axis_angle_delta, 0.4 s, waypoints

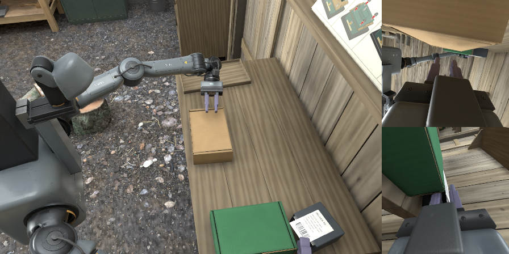R 705 -412 74, 49 87 0, 0 0 100, 22. L 641 185 128, -36 -84 -40, 92 -39 0, 28. Base. Camera 317 -576 989, 19 62 -76, 94 -34 -5

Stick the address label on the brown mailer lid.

right position: 0.0 0.0 0.0; gripper: 0.0
left position: 0.0 0.0 0.0
base: 0.0 0.0 0.0
